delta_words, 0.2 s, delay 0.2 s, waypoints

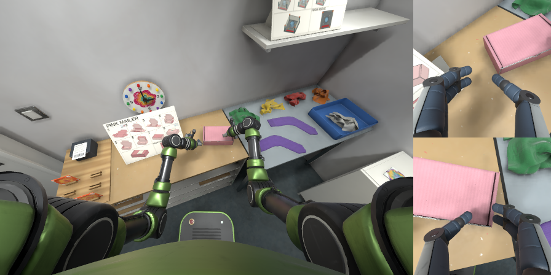R 164 781 541, -2 90 44, 96 -10 25, 35, tips 0 -26 145, 12 26 147, -12 26 147. L -78 759 489, 15 71 69, 90 20 -39, 36, tips 0 26 146, 12 -26 146, -12 -27 147. Base. Camera 1686, 0 83 55, 100 0 0

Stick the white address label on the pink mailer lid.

R right 62 up 9 tipnear 4 cw 7 tipleft 19 close 19t500510500i500491500m500491500 L left 110 up 2 near 31 tipaway 3 cw 3 tipleft 9 close 11t500494500i500505500m500506500 B500499500
